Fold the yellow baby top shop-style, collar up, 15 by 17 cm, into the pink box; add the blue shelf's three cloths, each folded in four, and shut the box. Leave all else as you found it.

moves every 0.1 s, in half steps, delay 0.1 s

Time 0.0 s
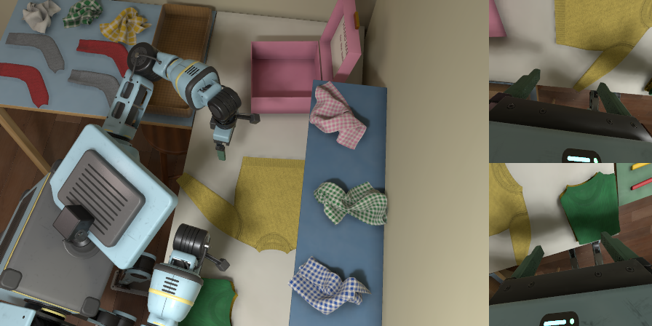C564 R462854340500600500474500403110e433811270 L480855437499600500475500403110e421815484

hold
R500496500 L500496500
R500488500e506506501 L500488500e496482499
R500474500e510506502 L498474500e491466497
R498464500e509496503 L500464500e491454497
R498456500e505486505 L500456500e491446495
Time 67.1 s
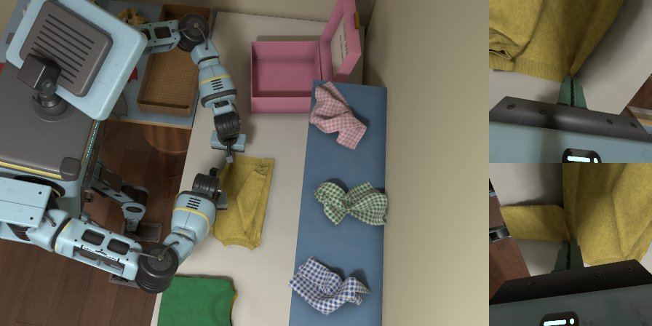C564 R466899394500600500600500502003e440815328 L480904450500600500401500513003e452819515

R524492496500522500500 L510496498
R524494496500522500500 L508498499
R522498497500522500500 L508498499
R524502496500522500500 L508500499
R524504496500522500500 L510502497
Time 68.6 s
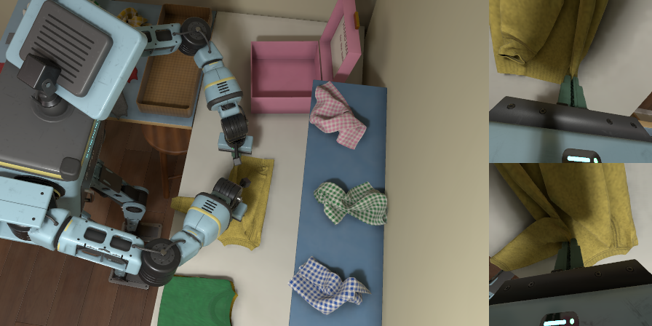C564 R481904391500600500589500454003e440820333 L486905448500600499401500513003e453820512

R500504500500502500500
hold
hold
R500500500
R502500500500500500510 L500500500500500500510
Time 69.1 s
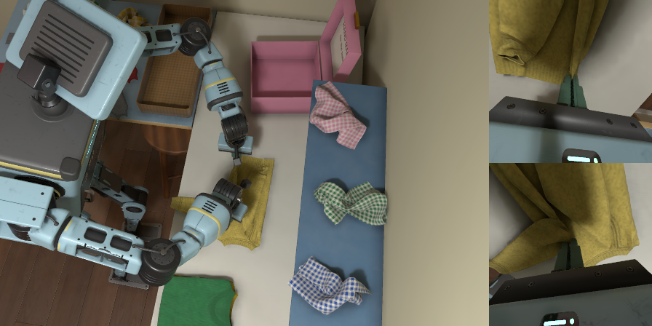C564 R481904391500600500589500454003e440820333 L486906448500600499401500513003e453820512

R506498497500500500507 L504500499500500500507
R508498497500500500512 L508502499500500500509
R511498494 L510502498
R511498494500500500517 L508500499500500500509
R511498494 L510500498
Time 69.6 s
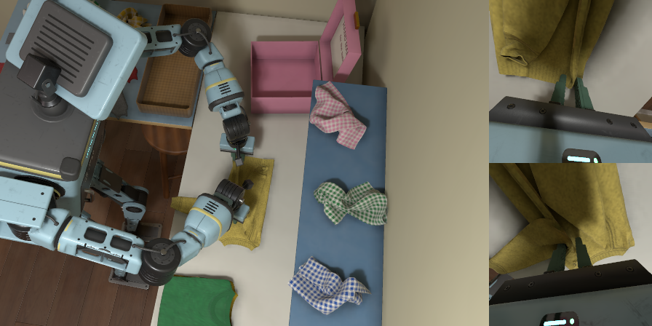C564 R483904390500600500589500454027e440820333 L487906448500600499401500513025e453820511

R509498495500500500510 L512500498500500500509
R507498495 L512500498
R506496497 L512500498
R504494499 L512500498
R500488500 L510500498
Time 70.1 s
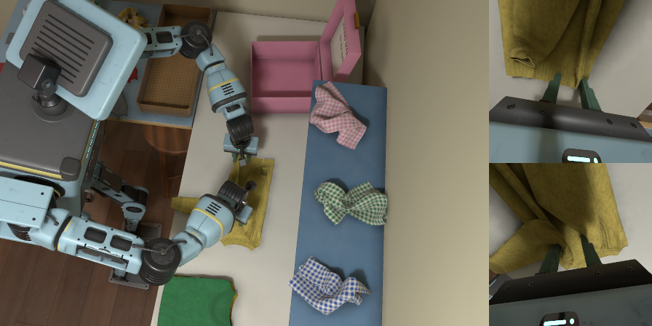C564 R485903389500600500589500453039e440819333 L490906448500600499401500513036e454820509

R498480500 L510502498
R498470500 L512502498
R498462500 L512500498
R498458500e505472493 L510500498
R496462503 L510500498
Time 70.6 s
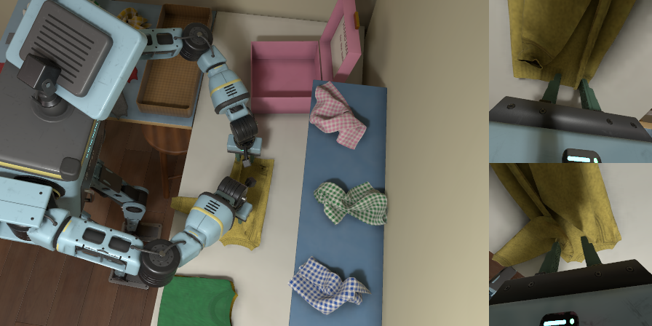C564 R484894389500600500588500453039e441815331 L493906448500600499401500513036e455821507

R490468503500498500503 L508496499
R479478507500492500500 L504486501
R469482509498486500500 L504470501
R457486513498484500500 L504458501
R454490515500484500503 L502456502
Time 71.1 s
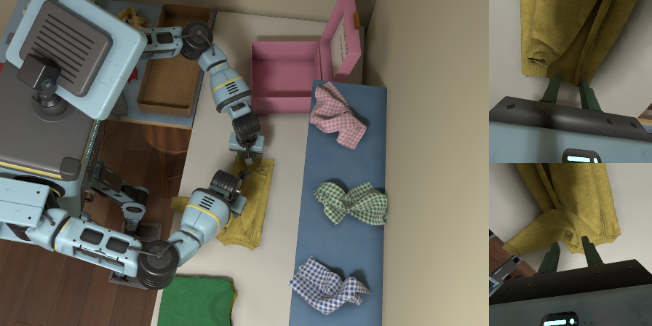C564 R478888391500600500592500461042e441811328 L495900448500600499401501513036e455818508

R457492513500484500500 L502460502
R471494509500488502500 L500472502
R486498504500494502500 L500486500
hold
hold
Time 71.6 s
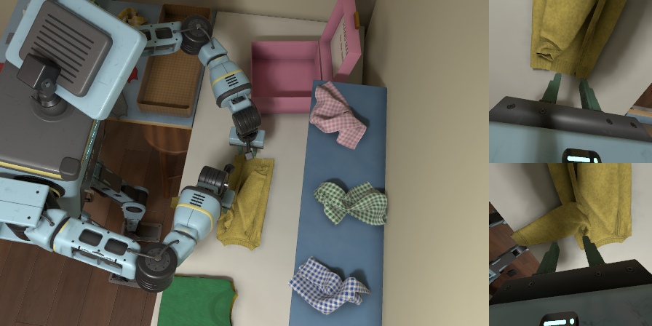C564 R471887394500600500595500469045e440810327 L495894448500600499401500513036e455815509

hold
R486504504500498500500 L503496504500496500500
R473508508500494500500e500498500 L503494506500490500500
R463510512500494500500e500498500 L505490509500488500500
R458510515500494500503 L505488509500488500500
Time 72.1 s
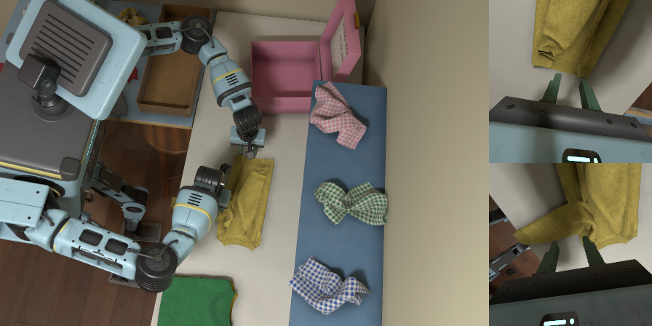C564 R466888395500600500596500472045e440810327 L496893449500600500400500508036e455814510

R452516517500494500500 L505488509500488500500
R448516518500494500500 L505488509500488500500e501486506
R446516518500494500500 L506486511500488500500
R442516519500494500500 L506484511500490500500
R442518519500494500500 L506486513500490500500
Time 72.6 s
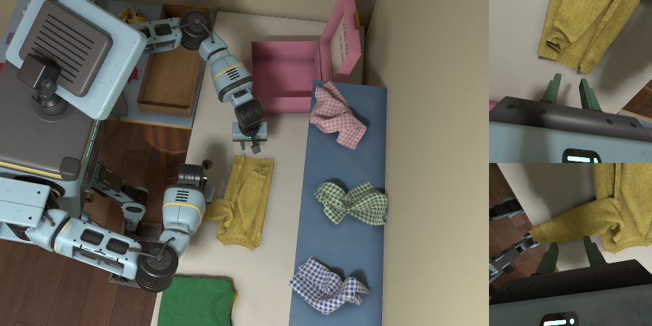C564 R452892400500600500598500478048e440814328 L497889452501600500400500497036e455812512

R444516519500494500500 L506486513500488500500
R446516518500496500500e502512514 L506486511500488500500
R448514518500496500500e502510516 L505486509500488500500
R454514515500494500500e502512516 L505488509500488500500
R460512514500494500500 L505490509500488500500
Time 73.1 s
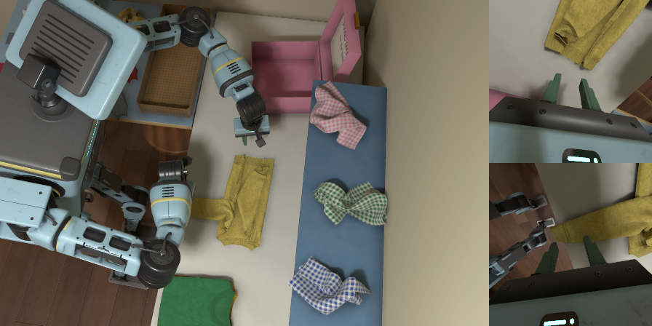C564 R438896405500600500599500483048e440817332 L499885455501600500401501486036e454810514

R467510511500494500500 L505492507500488500500
R475506508500494500500 L505492505500490500500
R486504504 L502496502500494500500
L500500500
hold
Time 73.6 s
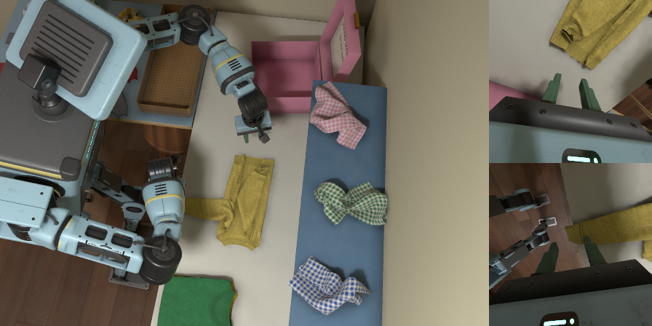C564 R432898406500600500599500486048e440819334 L500884456501600500402501478036e454810515

hold
R500508500500500502500
R500516498501500504496
R498522498501500506500
R498524500501500506495
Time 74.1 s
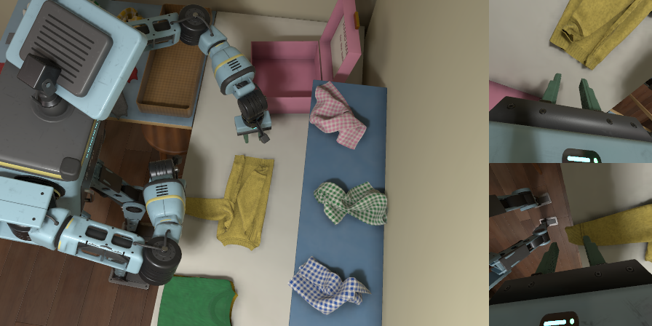C564 R432900406498600500599502486044e440821334 L500884456501600500402501479036e454810515

R498526500501500504500
R498524500501500504497
R498518500501500504500
R498512500501500504500
R502506500
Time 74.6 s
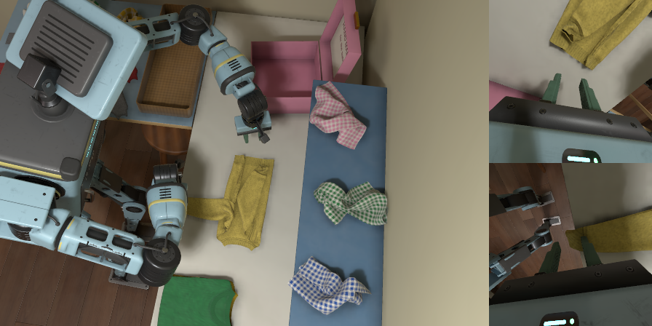C564 R432906406494600501599506486040e439825334 L500884456501600500402501479036e454810515

R506502499500500502500
R512504498
R518504497
R519502495
R521502495
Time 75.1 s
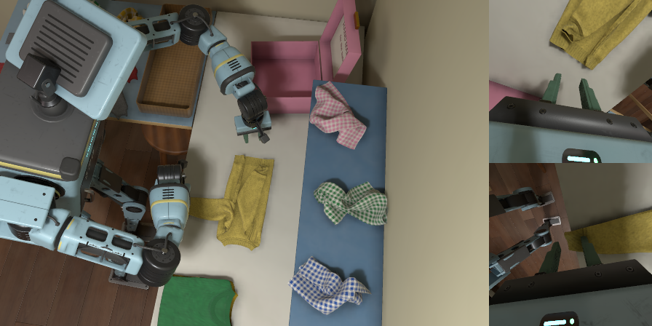C564 R435906406493600501599507486039e439824334 L500884456501600500402501479036e454810515

R523504494
R524504496
R522502497
R518502497
R516504498e502492502
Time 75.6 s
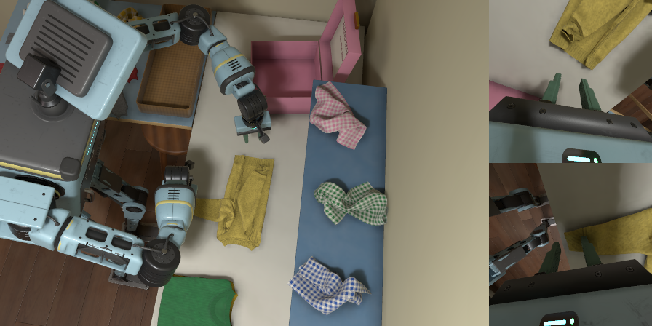C564 R440906405493600501599507486039e439824333 L500884456501600500402501479036e454810515

R512504498
R508504499499500496500
R504504497499500492500
R504504497499500492500
R504504497499500492494
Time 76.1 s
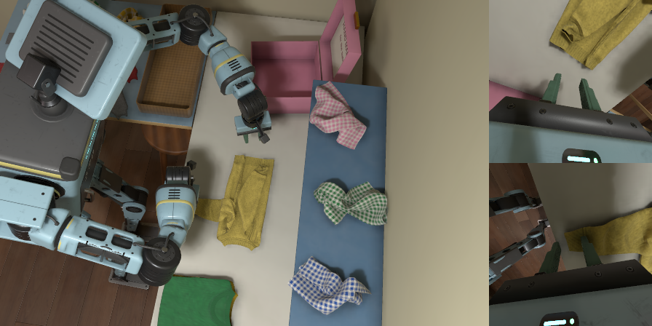C564 R442906405497600500599503486039e439822334 L500884456501600500402501479036e454810515

R504504499
R504504499500500498493
R506502499
R506502497500500500493
R510502497
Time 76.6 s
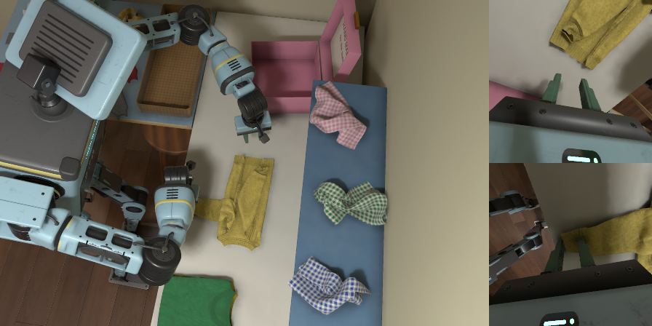C564 R443907405500600500599500487019e439822334 L500884456501600500402501479036e454810515

R510502498500500500494
R510504498
R510502498500500500495
R510502498
R508504499500500500495
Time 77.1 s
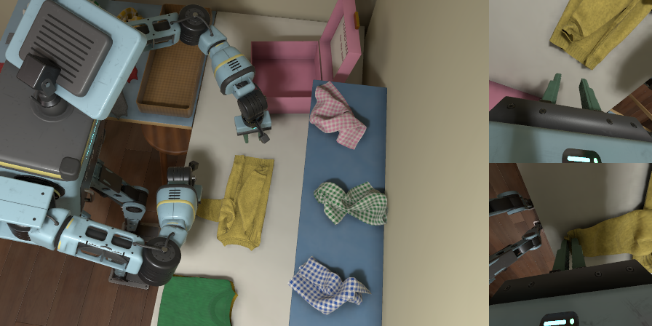C564 R446907404500600500599500487007e440822334 L500884456501600500402501479036e454810515

R506504497
R506504497
hold
hold
hold
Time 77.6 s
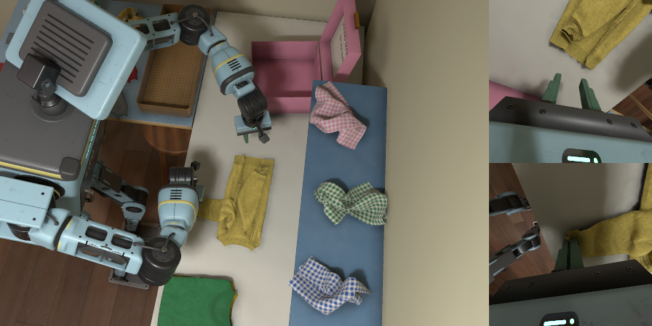C564 R447907404500600500599500487002e440822334 L500884456501600500402501479036e454810515

L504504489500506500494
L511510478500512500488
L516514469500514500500
L517516463500514500494
L518518459500514500500
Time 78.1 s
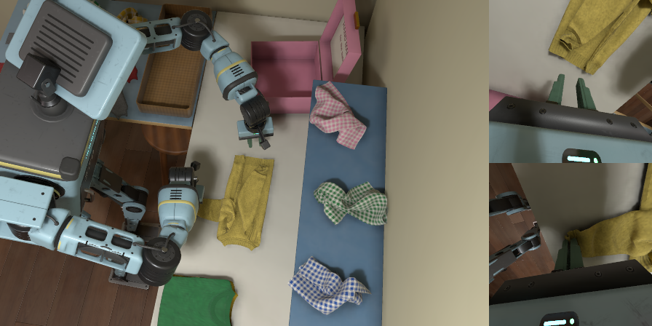C564 R447907404500600500599500487002e440822334 L502887450500600500401500488018e457811508

L518520459500514500494
L518520459500514500500
L516520461500514500496
L515520463500514500500
L510522470502512498500
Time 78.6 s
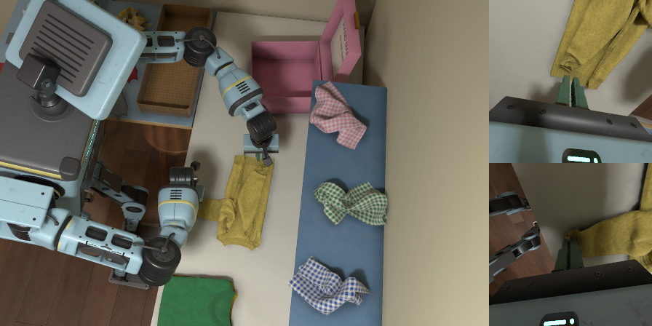C564 R447907404500600500599500487002e440822334 L507892439500600499400500501006e459815496

L506526475502510498500
L503530477500508500500
L501532480498508500500
L501532482500508500500
L502528488500508500500e501508478
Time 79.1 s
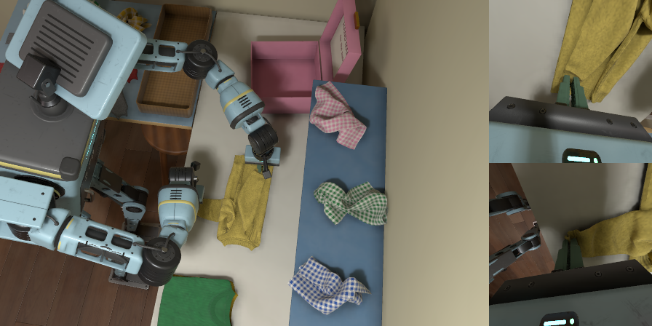C564 R447907404500600500599500487002e440822334 L507900433500600500400500510006e459820488

L502522490500508500500
L502516498
L503512504
L503508510
L502508514
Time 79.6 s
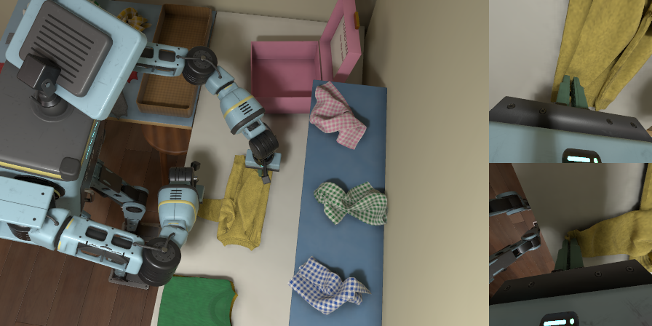C564 R447907404500600500599500487002e440822334 L508904433500600500401500513006e459821485

L502506516
L503506518
L505504517
L505504517
L502504516
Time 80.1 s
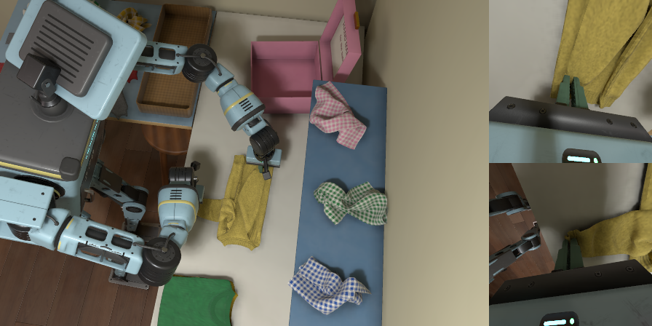C564 R447907404500600500599500487002e440822334 L509906438500600500401500513006e459822488

L502502514
L502500512
L503500510
L503502508
L501500506
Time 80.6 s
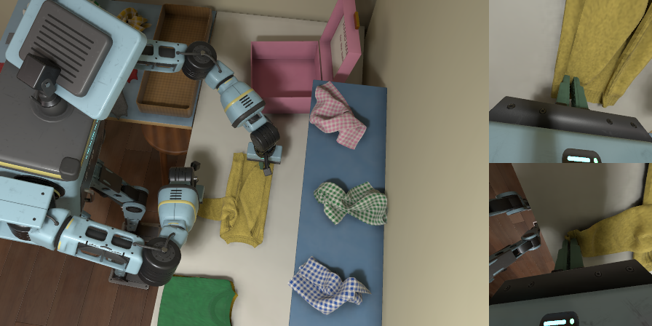C564 R447907404500600500599500487002e440822334 L509906440500600500401500513006e458822491

L499492506
L501484508
L501474508
L499464508
L498460510
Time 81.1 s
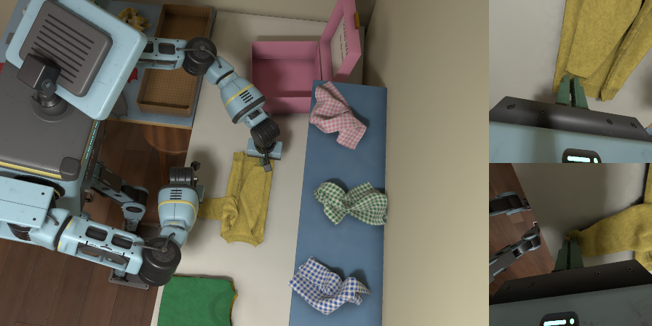C564 R447907404500600500599500487002e440822334 L509900442500600500401500513006e459819494

L498462512500500500504
L497466519500492500500
L496468527500484500504e499476531
L498468539500480500500
L497470549500480500503
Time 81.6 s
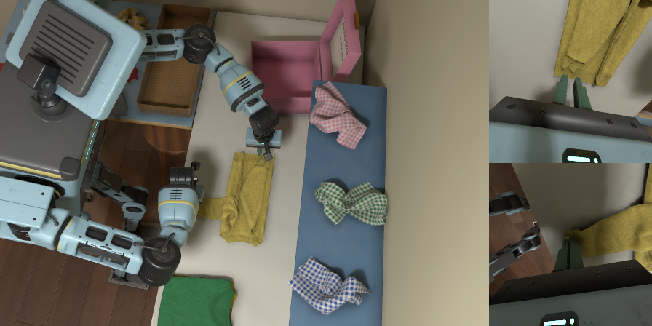C564 R447907404500600500599500487002e440822334 L508892447501600500400501506013e458815500

L497470557500480502500
L495468561500480502503
L496470565498480500500
L496470567500480500504
L496472567500480500500e479478550
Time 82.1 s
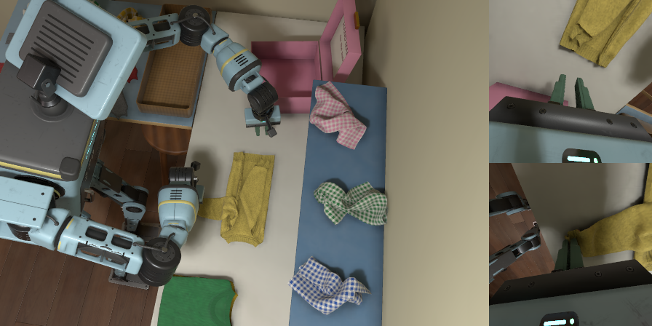C564 R447907404500600501599500487002e440822334 L507883464501600500401501487024e454810514

L496474563500480500503
L495478559500480500500
L498480553500480500504
L498484543500480502500
L499488533500482502500
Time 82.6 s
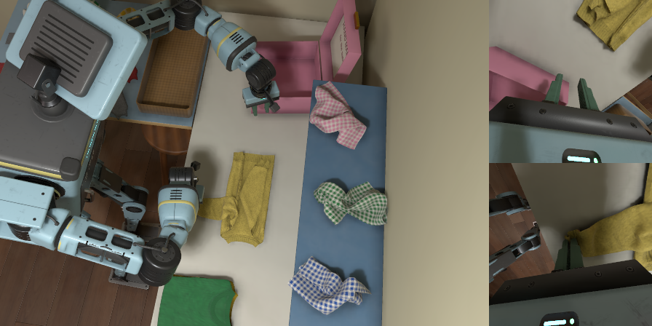C564 R447907404500600500599500487002e440822334 L506876481501600500406500466030e447805528

L500494516500490500500
L501498506500496500500
hold
hold
hold
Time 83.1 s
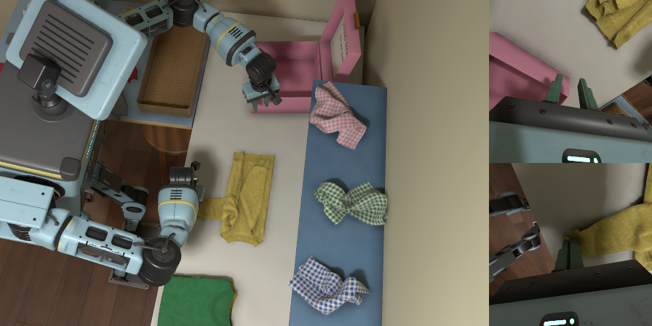C564 R447907404500600500599500487002e440822334 L506875483500600500408500462030e446805529

hold
R502502498 L500498500
R502500498
Re510508497 L500498500e503506508
Re515516494 L500498500e504514512
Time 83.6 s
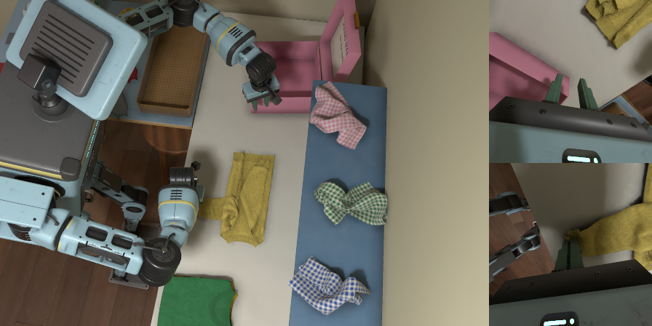C564 R447906404500600500599500487002e440822333 L506875483501600500408500462030e447805529

Re517522491 L498500500500500500500e504522514
Re517522491 Le504522514
Re517526491 Le506528511
Re517530491 L500500500e506530511
Re517530491 Le505530509
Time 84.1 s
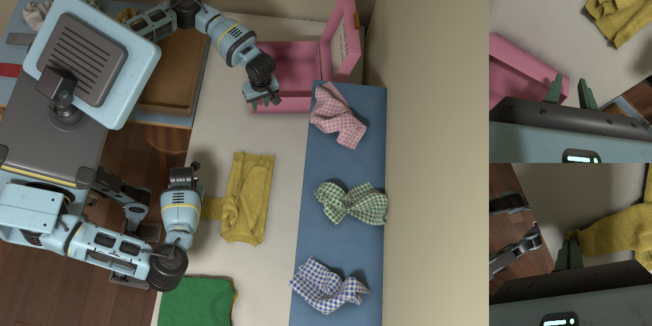C564 R447907404500600500599500487002e444827331 L506875483501600500408500462030e448811532

Re515530494 Le505534509
Re513528494 L500498500e505532507
Re514526496 Le505530505
Re512526496 L500500500e505528503
R500502500e510524497 L500500500e505526503
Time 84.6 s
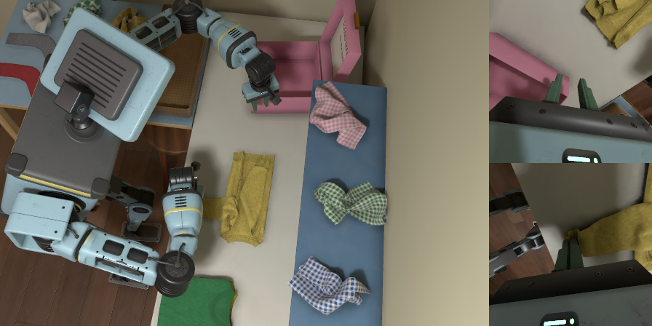C564 R447907404500600500599500487002e448837329 L506875483501600500408500462030e449821534

Re508520499 L500502500e504522501
Re506516499 Le502520502
R500504498 L500502502
Re502508500 Le502508500
hold
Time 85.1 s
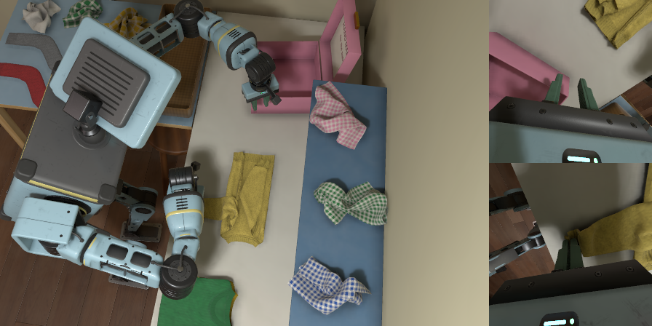C564 R447907404500600500599500487002e450840328 L506875483501600500408501462030e450825535

hold
R500504500
hold
hold
hold
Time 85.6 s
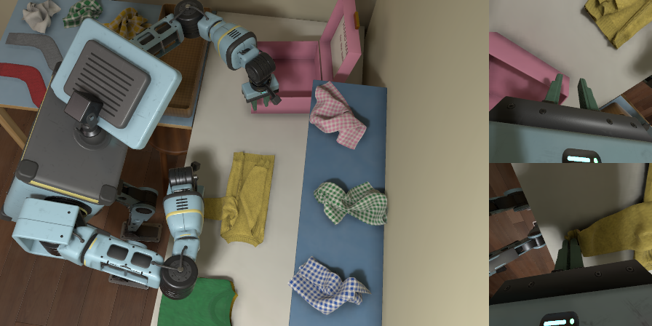C564 R447907404500600500599500487002e450840328 L506875483501600500408500462030e450825535

hold
hold
hold
hold
hold
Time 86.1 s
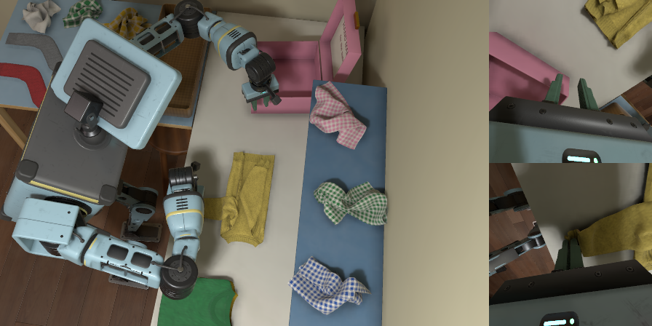C564 R447907404500600500599500487002e450840328 L506875483501600500408500462030e450825535

hold
hold
R507488503500502500500
R513472506498504500500
R517456507500506500500
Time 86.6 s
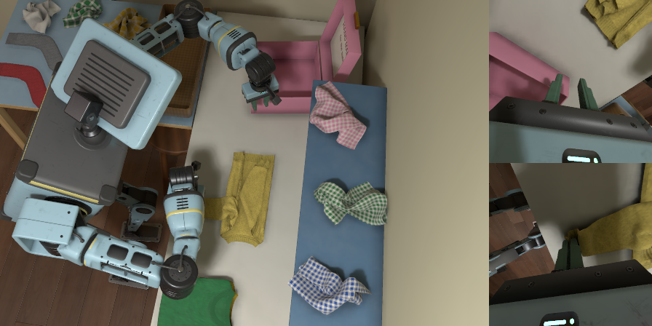C564 R448904405500600500599500485002e450839329 L506875483501600500408500462030e450825535

R520448509500506500500
R522444509500506500500
R522442511500506502500
R524444512500506502500
R528446512498506500500
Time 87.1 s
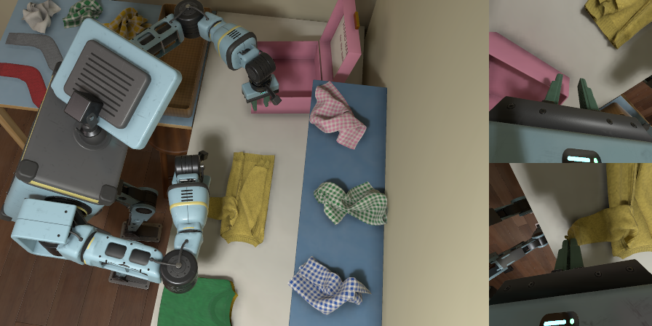C564 R454889407499600500598501479002e452831331 L506875483501600500408500462030e450825535

R528452512
R530460514500506500500
R532468513500510500500
R536470513500514500500e502478516
R541474514500514500500e502476516
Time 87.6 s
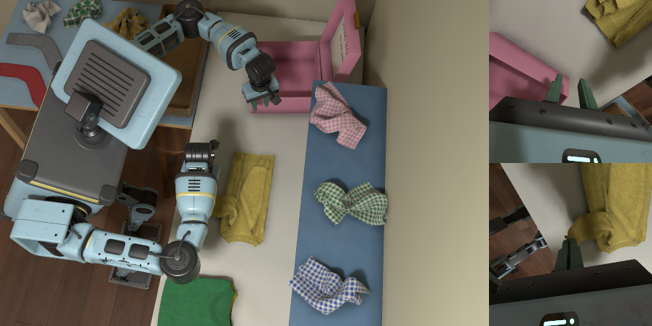C564 R463878411499600499596500472002e453825335 L506875483500600500408500462030e450825535

R547476515502514500500e505486521
R549480515500516500500e506494523
R551478514500516500500e504488526
R551480516500516498500
R549488515500514498500
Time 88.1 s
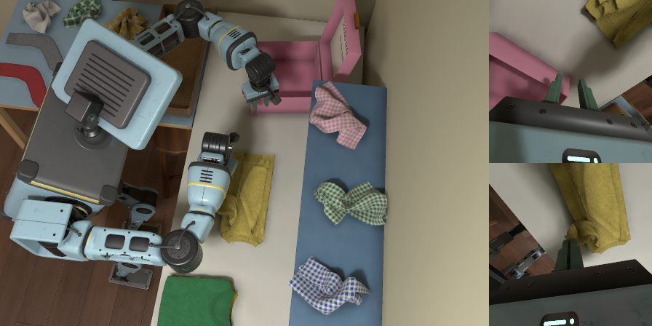C564 R475873414499600500592501460002e454822340 L506875483501600500408500462030e450825535

R549490515500514500500
R545494517500516500500
R543502518500518498500
R541508518500520498500
R541514518502520500500
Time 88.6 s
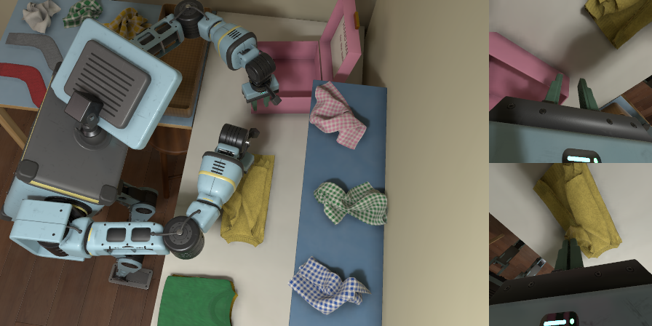C564 R487871419500600499585500447002e455821349 L506875483501600500408500462030e450825535

R541518518502520500500
R539522518500522500500
R535526519500522500500
R525528520500520498500
R517526522500522498500
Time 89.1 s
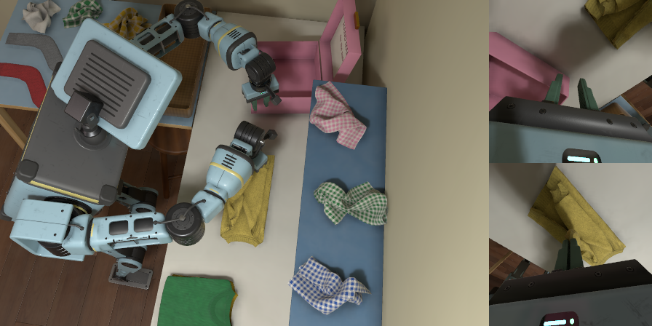C564 R498878424499600500571500430002e455825361 L506875483501600500408500462030e450825535

R510526523500526500500
R501530522500528500500e498510529
R495532523500530500500e497510523
R494532525500530500500
R491534524500530500500
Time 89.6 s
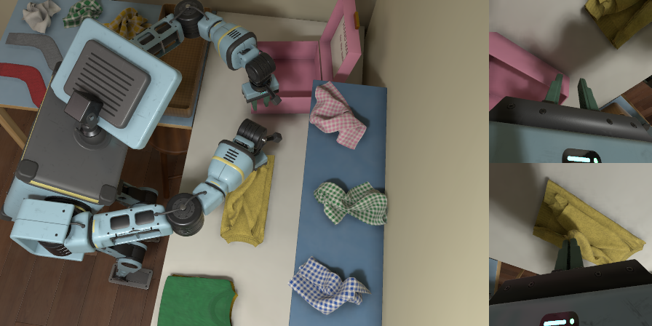C564 R498886431499600500551500414002e454828369 L506875483501600500408500462030e450825535

R491534524500530500500
R491532522500530500500
R489530518500530500500
R488528516500528500500
R486528514500526500500
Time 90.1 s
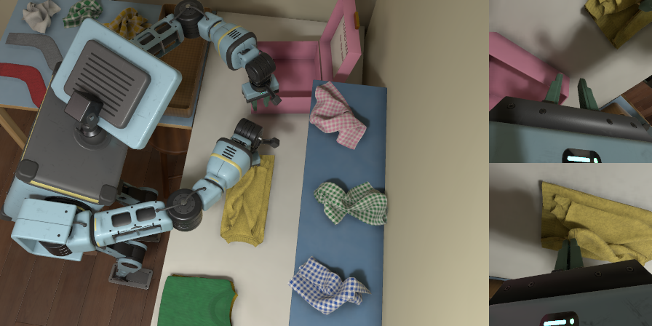C564 R496893436499600500528500404002e453833372 L506875483501600500408500462030e450825535

R484528515500526500500
R484526515500526500500
R484524513500526500500e494524499
R483524511500526500500
R487518508500526500500
